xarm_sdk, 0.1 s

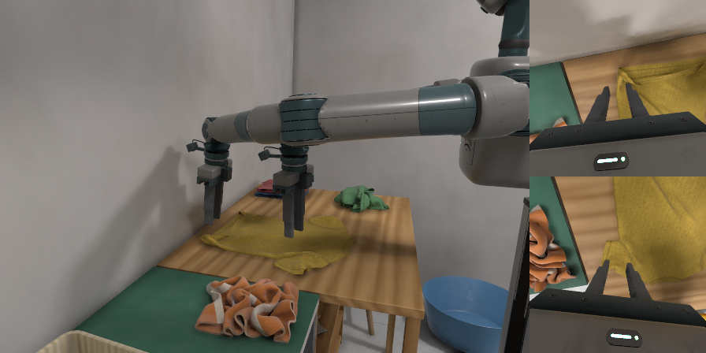R 544 166 865, -2 -5 -100, -31 -95 5, 40. L 796 129 857, 11 -5 -99, -5 -100 5, 38. Base. Camera 334 1135 1254, 28 -93 -24, -96 -29 1
right.set_servo_cartesian([544.1, 166.1, 865.1, 176.9, 0.2, -17.9])
right.set_gripper_position(263)
left.set_servo_cartesian([795.7, 129.0, 856.5, 177.3, -6.2, -2.3])
left.set_gripper_position(251)
base.move(0.0, 0.0, 0.0)

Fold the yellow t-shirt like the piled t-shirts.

right.set_servo_cartesian([533.9, 204.6, 857.0, 176.9, -0.3, -20.9])
left.set_servo_cartesian([800.5, 126.7, 857.1, 176.7, -5.1, -2.7])
base.move(0.0, 0.1, 0.0)
